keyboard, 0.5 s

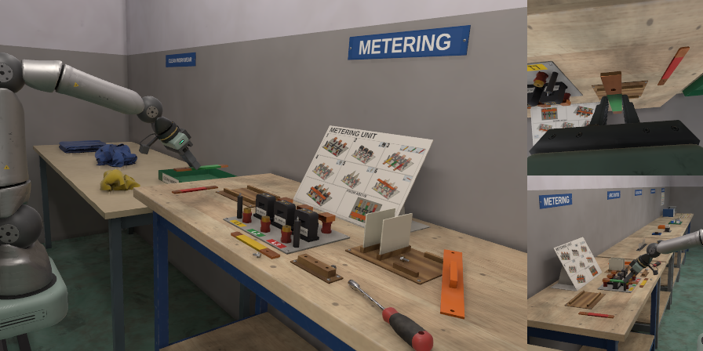R -212 243 1285, 52 77 38, -59 -1 81, 24. Base. Camera 385, 1 21 98, 100 -4 0

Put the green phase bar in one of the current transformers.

> d68 r5 s111 x24
